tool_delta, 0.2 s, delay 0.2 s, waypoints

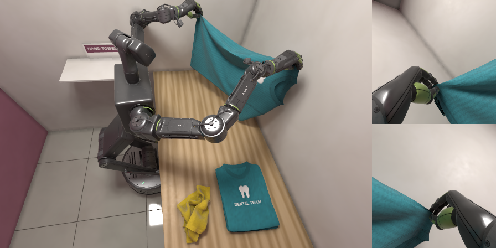R 517 463 659, 84 52 17, 44 -82 36, 0, tips 14 42 123, 21 57 126, 4 57 126, -12 49 122, -27 51 109. L 106 467 1083, 64 61 47, -52 79 -32, 0, tips 20 -49 121, 24 -62 126, 4 -51 123, -13 -52 121, -28 -53 109. Base. Camera 1020, 6 82 57, 100 -7 0

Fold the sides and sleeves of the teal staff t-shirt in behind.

R520506504500502499499t504517493i499486495m501493497r500501500l500500500 L485503497500498498500t501470480i495528488m501506497r500500500l500500500 B501499485
